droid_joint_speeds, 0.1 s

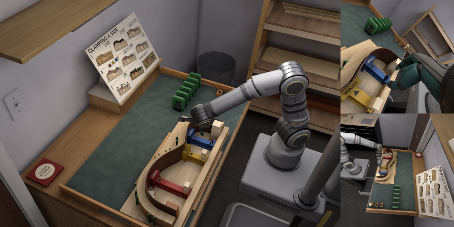R joints -41 11 -13 116 -32 76 132, 379 60 169, 0 -2 -100, 0 -100 2, 23, tips 12 15 104, 12 65 105, 5 37 62. Torso joints 591. Base. Camera 125 910 1105, 31 -65 -69, -90 -44 1

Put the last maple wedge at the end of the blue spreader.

[0.41, 0.00, -0.30, 0.07, -0.22, -0.43, -0.47, 0.71, 0.000, 0.000, 0.000, 0.000, 0.000, 0.000, 0.000, 0.000, 0.000, 0.000, 0.000, 0.000, 0.00]
